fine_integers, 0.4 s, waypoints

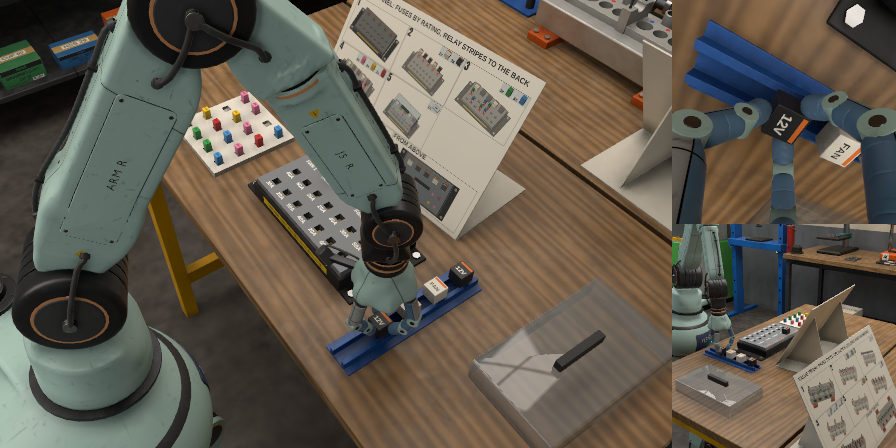R 285 -213 42, 1 0 -100, 98 -21 1, 26, tips 0 -19 146, 21 11 146, -18 9 146. Base. Camera -138 -516 861, 48 45 -76, 68 -73 0
28532,-21314,4240,24387,19721,125,2581,0,-1884,14585,2072,1089,14641,-1813,949,14632,0,0,0

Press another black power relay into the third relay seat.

28529,-21314,4939,24334,19730,72,1081,0,-632,13935,-28,89,13641,208,12,13622,-72,-6,0
